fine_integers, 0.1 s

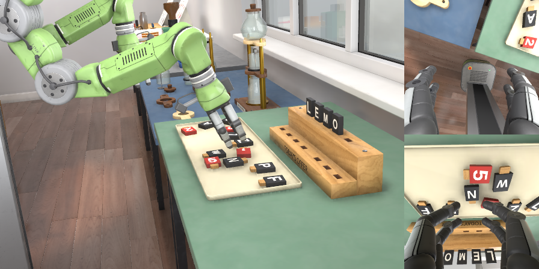R 451 -343 80, 37 -6 -93, 19 98 1, 40, tips 18 -28 147, 18 28 147, -18 28 147, -18 -28 147. L 346 169 147, 6 -5 -100, 10 -99 5, 126, tips 18 74 147, 18 -74 147, -18 -74 147, -18 74 147. Base. Camera -14 -1406 460, 33 89 -31, 93 -36 -8
45108,-34260,7993,2662,27435,-316,4026,1815,-2815,14688,1842,2811,14706,-1842,2784,14671,-1842,-2798,14670,34556,16923,14707,30860,1518,861,12610,1842,7401,14657,1842,-7408,14653,-1842,-7409,14653,-1842,7409,14653,0,0,0

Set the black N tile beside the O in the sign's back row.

45017,-34140,7796,2375,27486,-454,4053,1815,-2782,14690,1842,2762,14701,-1842,2812,14675,-1842,-2728,14697,34572,16914,14701,30860,1519,855,12610,1842,7401,14657,1842,-7410,14652,-1842,-7410,14652,-1842,7409,14652,11,-2,1
